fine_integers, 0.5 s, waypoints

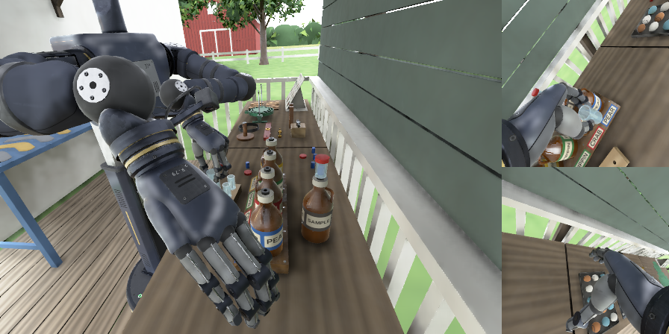R 631 -441 347, 0 0 -100, 95 -30 0, 96, tips 15 -26 115, 21 120 115, 4 120 116, -13 121 113, -28 116 93. L 437 -159 279, 0 0 -100, -98 20 0, 24, tips 15 -28 124, 24 -67 126, 5 -67 125, -10 -42 56, -22 -42 51. Base. Camera 753 -597 583, -37 80 -48, 92 39 -6
63066,-44091,34668,-25337,-18564,-56,9600,1473,-2594,11500,2117,12012,11501,388,12016,11648,-1262,12098,11293,-2805,11603,9331,43727,-15948,27865,-19836,24349,89,2352,1507,-2849,12400,2396,-6723,12551,543,-6678,12489,-1005,-4231,5615,-2200,-4229,5087,0,0,0

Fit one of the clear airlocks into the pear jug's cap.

63046,-44039,34708,-25335,-18565,-56,9600,1468,-2610,11490,2112,12015,11497,393,12018,11643,-1257,12115,11285,-2826,11738,9252,54539,-14803,33448,-21252,23165,51,855,1766,-5246,11526,2168,-5162,12063,523,-5455,11969,-959,-4110,5749,-2148,-4188,5108,3,2,-3
